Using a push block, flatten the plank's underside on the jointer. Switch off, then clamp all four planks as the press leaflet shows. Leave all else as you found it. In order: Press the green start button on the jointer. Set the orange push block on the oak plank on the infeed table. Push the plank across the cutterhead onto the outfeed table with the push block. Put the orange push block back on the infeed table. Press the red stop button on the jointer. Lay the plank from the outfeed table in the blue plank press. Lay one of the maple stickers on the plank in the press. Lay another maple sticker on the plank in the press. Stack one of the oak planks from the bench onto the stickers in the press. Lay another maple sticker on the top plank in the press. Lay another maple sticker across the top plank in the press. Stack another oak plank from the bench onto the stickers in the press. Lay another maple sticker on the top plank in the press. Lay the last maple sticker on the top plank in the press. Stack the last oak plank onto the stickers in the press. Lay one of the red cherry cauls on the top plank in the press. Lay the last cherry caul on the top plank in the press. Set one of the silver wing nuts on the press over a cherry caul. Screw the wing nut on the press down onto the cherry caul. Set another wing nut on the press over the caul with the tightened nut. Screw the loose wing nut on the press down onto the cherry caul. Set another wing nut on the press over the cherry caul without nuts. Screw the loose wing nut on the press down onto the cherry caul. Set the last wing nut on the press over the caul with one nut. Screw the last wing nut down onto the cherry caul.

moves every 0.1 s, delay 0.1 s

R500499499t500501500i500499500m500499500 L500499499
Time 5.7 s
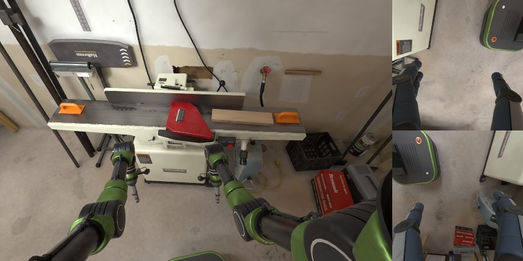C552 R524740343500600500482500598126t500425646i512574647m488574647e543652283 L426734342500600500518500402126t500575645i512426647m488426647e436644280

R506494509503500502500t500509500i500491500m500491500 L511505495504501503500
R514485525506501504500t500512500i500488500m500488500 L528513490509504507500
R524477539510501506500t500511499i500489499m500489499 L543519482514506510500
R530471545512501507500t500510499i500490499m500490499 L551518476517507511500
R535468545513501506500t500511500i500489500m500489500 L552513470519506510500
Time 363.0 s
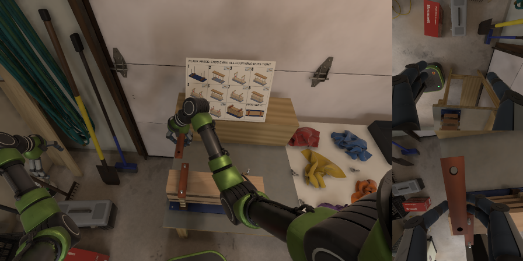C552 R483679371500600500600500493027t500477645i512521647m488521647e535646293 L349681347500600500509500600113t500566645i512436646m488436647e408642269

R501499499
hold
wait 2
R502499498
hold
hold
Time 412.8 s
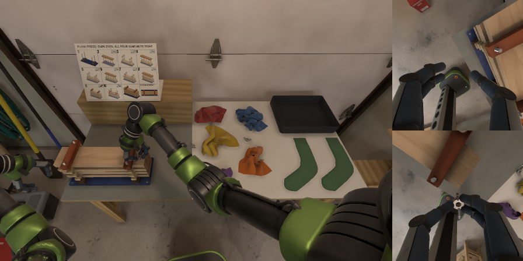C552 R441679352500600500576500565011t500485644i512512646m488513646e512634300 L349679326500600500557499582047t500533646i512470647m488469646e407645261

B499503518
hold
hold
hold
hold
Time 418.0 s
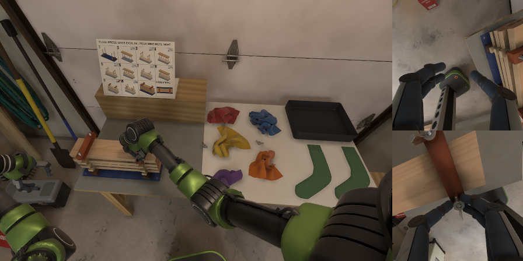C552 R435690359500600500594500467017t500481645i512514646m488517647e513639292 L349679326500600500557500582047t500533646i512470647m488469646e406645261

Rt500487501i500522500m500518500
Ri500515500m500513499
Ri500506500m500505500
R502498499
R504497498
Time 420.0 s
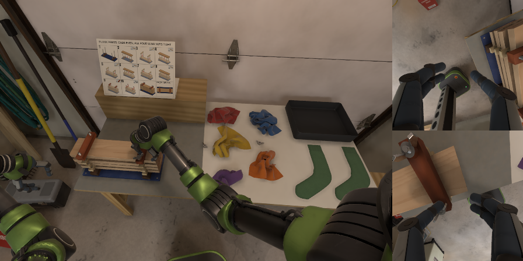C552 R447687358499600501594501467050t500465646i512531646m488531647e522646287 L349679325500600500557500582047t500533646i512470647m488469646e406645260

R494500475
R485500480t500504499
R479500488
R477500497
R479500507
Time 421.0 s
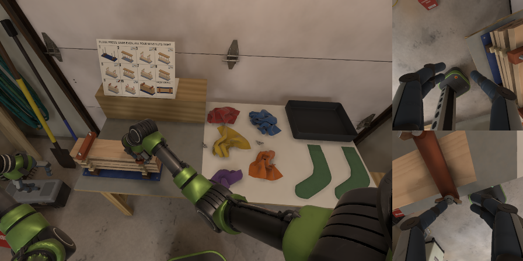C552 R439688357500600500594500467045t500469645i512531646m488531647e517642290 L349679326500600500557500582047t500533646i512470647m488469646e406645261

R524499508t500497500
R525499499
R522499488t500502500
R517500481t500504500
R508500477t500506500
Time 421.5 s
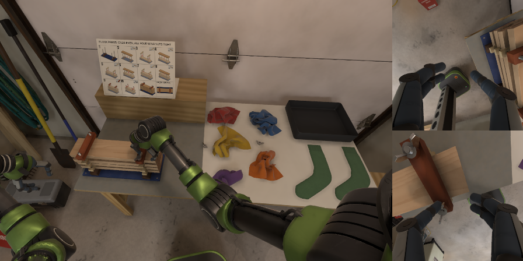C552 R447688358499600500594501467053t500461646i512531646m488531647e522645287 L349679325500600500557500582047t500533646i512470647m488469646e406645260

R499500475t500508499
R489501475t500507499
R482500482t500505499
R478500491
R477500501
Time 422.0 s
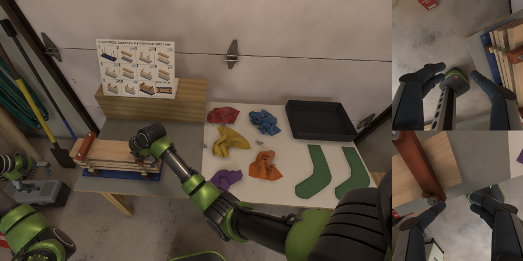C552 R444688351500600500594500466042t500472645i512531646m488531647e521646284 L348679325500600500557500582047t500533646i512470647m488469646e405645261

R480500510
R486500518t500496501
R495500522t500494501
R504499524t500492501
R514500520t500492501
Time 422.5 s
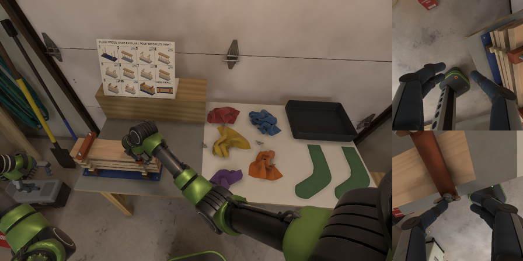C552 R439688356500600500594500467042t500473645i512531646m488531647e517642290 L349679326500600500557500582047t500533646i512470647m488469646e406645261

R520500514t500493501
R525500504
R524499494
R520499485t500503500
R513499479t500505500
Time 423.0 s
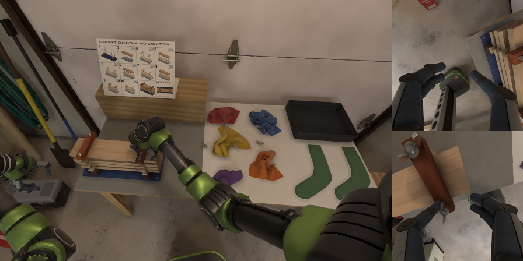C552 R447688358499600500594501467053t500461646i512531646m488531647e521645288 L349679325500600500557500582047t500533646i512470647m488469646e406645260

R504500476t500507500
R494500474t500508499
R486501478t500506499
R479500486
R477500496t500502500
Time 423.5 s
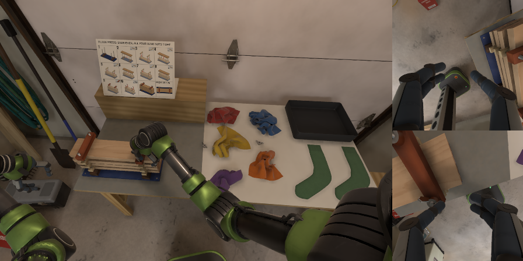C552 R446688352500600500594501466044t500470645i512531646m488531647e521647284 L348679325500600500557500582047t500533646i512470647m488469646e405645260

R477500505
R483500514t500497501
R489500520t500495501
R499499523t500493501
R508499523t500492501
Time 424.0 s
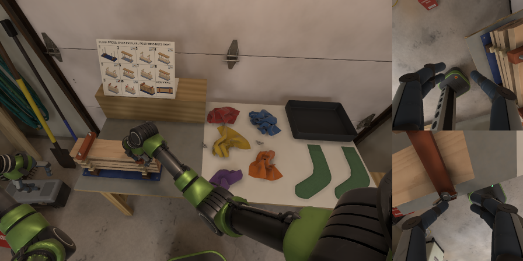C552 R439689356500600500594500467042t500473645i512531646m488531647e517642289 L349679326500600500557500582047t500533646i512470647m488469646e406645261

R517500518t500492501
R523500511
R525499500
R523499490
R518499482t500503500
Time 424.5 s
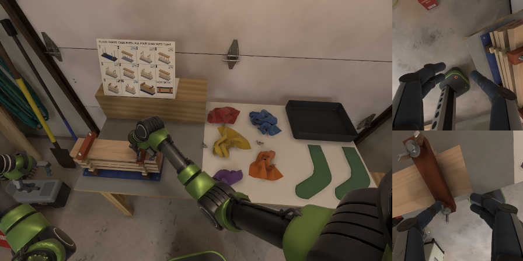C552 R445689359499600500594500467052t500462646i512531646m488531647e521644288 L349679325500600500557500582047t500533646i512470647m488469646e406645260

R510499477t500505499
R500499475t500507499
R490500474t500507499
R482499481t500506499
R477499489t500504500
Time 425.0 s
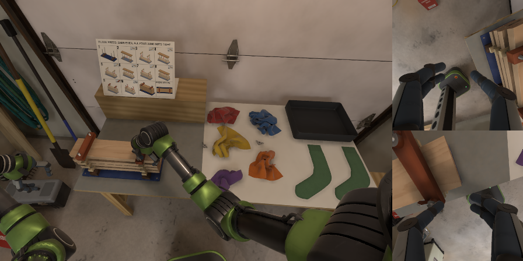C552 R446689351500600500594500466045t500469645i512531646m488531647e522647283 L348679325500600500557500582047t500533646i512470647m488469646e405645260

R475499500
R477499508
R484500510t500496501
R490500507500500500500t500493501
Rt500489502
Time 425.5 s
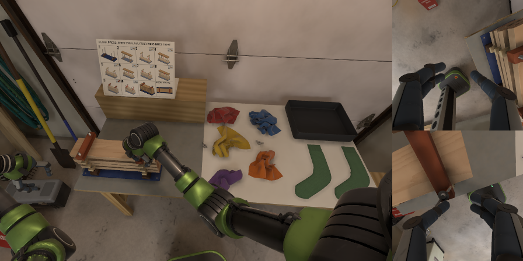C552 R439689353500600500594500467036t500479643i512531646m488531647e517644287 L348679326500600500557500582047t500533646i512470647m488469646e405645261

Rt500486502
Rt500483503
Rt500482503
Rt500481503
Rt500480502
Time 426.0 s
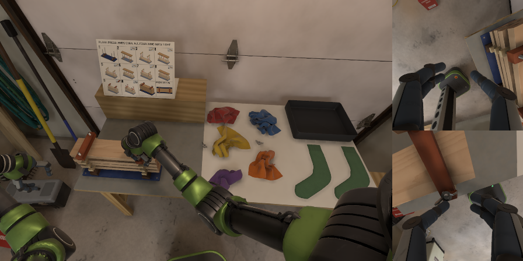C552 R438688353500600500594500467040t500475645i512531646m488531647e516643288 L348679326500600500557500582047t500533646i512470647m488469646e405645261

R497500504t500482501
R498499508
R499499511t500493500
R501498513t500497500
R502499509t500503500
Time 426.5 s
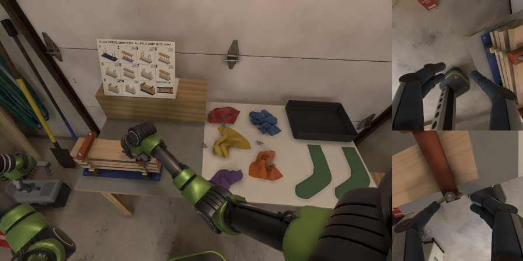C552 R438689355500600500594500467059t500456646i512531646m488531647e516642289 L349679326500600500557500582047t500533646i512470647m488469646e406645261

Rt500510500
Rt500510499
Rt500509499
Rt500509499
Rt500509499
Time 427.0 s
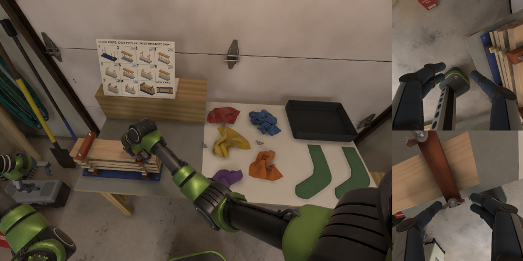C552 R438689357500600500594500467051t500463646i512531646m488531647e516641290 L349679325500600500557500582047t500533646i512470647m488469646e406645260

Rt500509499
R505499501t500509499
R508499506t500509499
R512499508t500508499
R514499509
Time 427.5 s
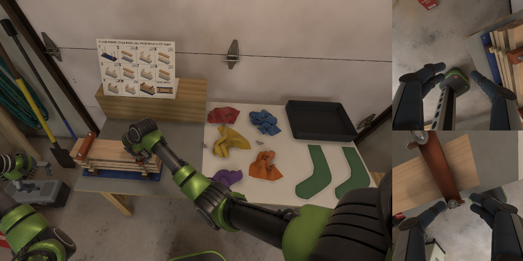C552 R439689359500600500594500466042t500472645i512531646m488531647e516641290 L349679325500600500557500582047t500533646i512470647m488469646e406645261

R512499507t500498500
Rt500495501
hold
Rt500497500
hold
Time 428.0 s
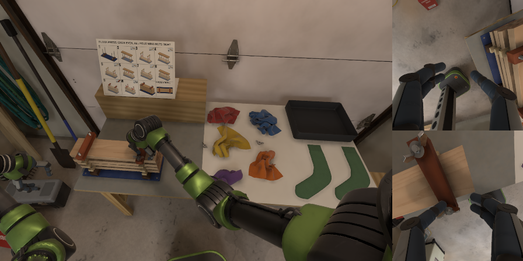C552 R442689361500600500594500467046t500468645i512531646m488531647e517641291 L349679325500600500557500582047t500533646i512470647m488469646e406645261

Rt500499500
hold
R506499499
R511499499
R515500497
R517499494
R514499493
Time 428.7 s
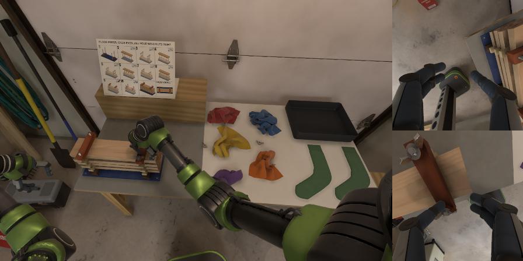C552 R446689360500600500594500467046t500468646i512531646m488531647e520643290 L349679325500600500557500582047t500533646i512470647m488469646e406645261

hold
hold
hold
hold
R504500494
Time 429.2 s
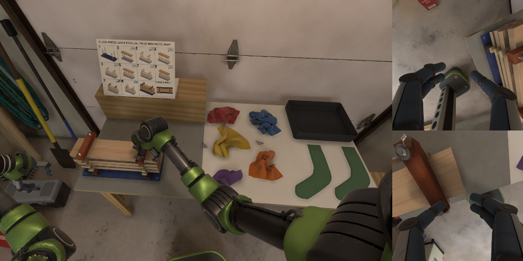C552 R447689359500600500594500467046t500468646i512531646m488531647e521644289 L349679325500600500557500582047t500533646i512470647m488469646e406645261

R506499489
R506499484
R505499483
R503499486
hold
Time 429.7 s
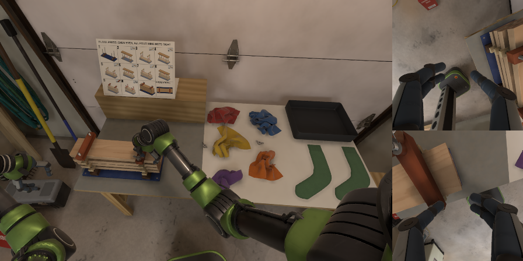C552 R449688355500600501594500466050t500464646i512531646m488531647e523647284 L349679325500600500557500582047t500533646i512470647m488469646e406645260

Rt500504499
Rt500505499
Rt500506499
Rt500507499
Rt500508499
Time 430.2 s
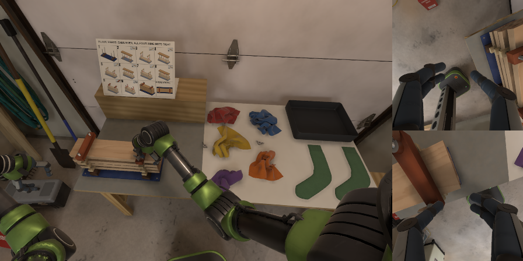C552 R449688354500600501594500465050t500464646i512531646m488531647e523647284 L349679325500600500557500582047t500533646i512470647m488469646e406645260

hold
R499500491t500509499
R498500489
R497500487t500509498
R496500486t500509498
hold
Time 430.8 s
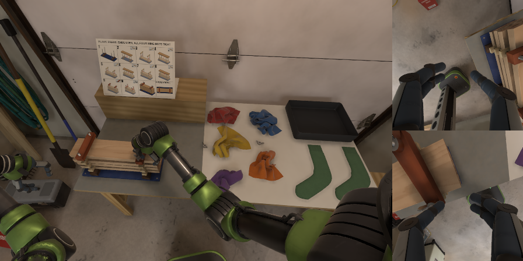C552 R448688353500600501594500465047t500467645i512531646m488531647e523647283 L349679325500600500557500582047t500533646i512470647m488469646e406645259

R497499487
hold
hold
hold
Rt500507499
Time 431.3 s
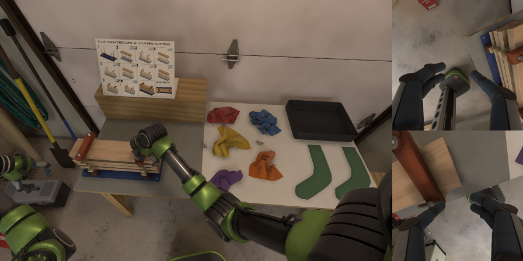C552 R448688352500600501593500464046t500468645i512531646m488531647e523647282 L348679324500600500557500582047t500533646i512470647m488469646e406645259

R500499490
R502499494
R504499498
R505500503
R504496508
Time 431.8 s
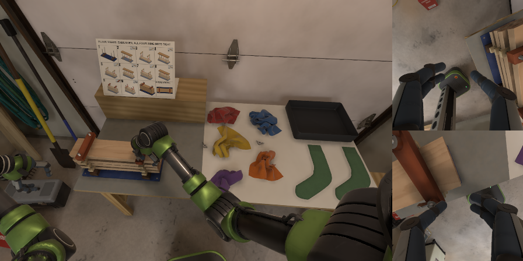C552 R448688353500600500594500465041t500473645i512531646m488531647e523647284 L349679325500600500557500582047t500533646i512470647m488469646e406645260

R502479508t500501500
R501464507t500497501
R502467504t500494501
R502479501
hold
